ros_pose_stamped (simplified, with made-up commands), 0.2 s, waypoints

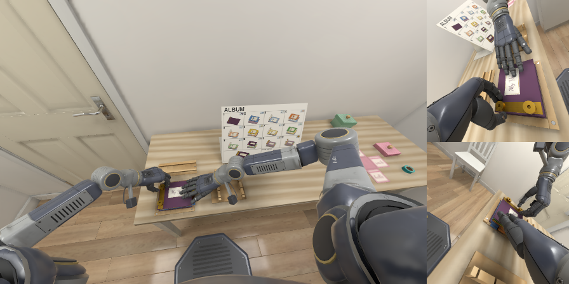R 341 -1 13, 1 5 -100, 1 100 5, 30, tips 56 104 75, 27 143 97, 4 154 101, -18 145 97, -40 123 85. L 387 191 49, 0 0 -100, -49 87 1, 27, tips 15 -25 124, 24 -67 125, 7 -68 125, -10 -40 65, -21 -39 58. Base. Camera 108 -10 675, 63 -8 -77, -13 -99 0
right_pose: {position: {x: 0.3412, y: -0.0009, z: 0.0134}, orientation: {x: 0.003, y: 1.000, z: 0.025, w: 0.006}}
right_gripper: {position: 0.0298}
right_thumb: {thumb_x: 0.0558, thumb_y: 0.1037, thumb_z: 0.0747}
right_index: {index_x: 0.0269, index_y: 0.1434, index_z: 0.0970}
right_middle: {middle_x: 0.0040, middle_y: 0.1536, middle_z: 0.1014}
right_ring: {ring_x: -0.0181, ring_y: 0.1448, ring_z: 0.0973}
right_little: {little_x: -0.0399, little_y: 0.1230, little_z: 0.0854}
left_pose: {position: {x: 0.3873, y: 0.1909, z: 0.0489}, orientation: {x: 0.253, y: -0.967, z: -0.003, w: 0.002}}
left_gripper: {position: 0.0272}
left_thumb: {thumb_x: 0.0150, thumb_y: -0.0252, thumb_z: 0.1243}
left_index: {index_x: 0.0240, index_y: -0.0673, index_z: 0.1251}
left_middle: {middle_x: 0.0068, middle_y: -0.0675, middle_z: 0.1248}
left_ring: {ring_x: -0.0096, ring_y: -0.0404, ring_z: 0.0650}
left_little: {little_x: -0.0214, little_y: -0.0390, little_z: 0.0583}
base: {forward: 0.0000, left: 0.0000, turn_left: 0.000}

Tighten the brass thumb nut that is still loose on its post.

right_pose: {position: {x: 0.3413, y: -0.0057, z: 0.0061}, orientation: {x: 0.002, y: 1.000, z: -0.004, w: 0.001}}
right_gripper: {position: 0.0146}
right_thumb: {thumb_x: 0.0558, thumb_y: 0.1038, thumb_z: 0.0747}
right_index: {index_x: 0.0269, index_y: 0.1433, index_z: 0.0967}
right_middle: {middle_x: 0.0049, middle_y: 0.1375, middle_z: 0.1165}
right_ring: {ring_x: -0.0182, ring_y: 0.1447, ring_z: 0.0974}
right_little: {little_x: -0.0400, little_y: 0.1227, little_z: 0.0856}
left_pose: {position: {x: 0.3886, y: 0.1908, z: 0.0499}, orientation: {x: 0.299, y: -0.954, z: -0.002, w: -0.002}}
left_thumb: {thumb_x: 0.0149, thumb_y: -0.0254, thumb_z: 0.1243}
left_index: {index_x: 0.0240, index_y: -0.0671, index_z: 0.1251}
left_middle: {middle_x: 0.0068, middle_y: -0.0676, middle_z: 0.1247}
left_ring: {ring_x: -0.0096, ring_y: -0.0404, ring_z: 0.0653}
left_little: {little_x: -0.0214, little_y: -0.0390, little_z: 0.0598}
base: {forward: -0.0001, left: 0.0001, turn_left: 0.000}
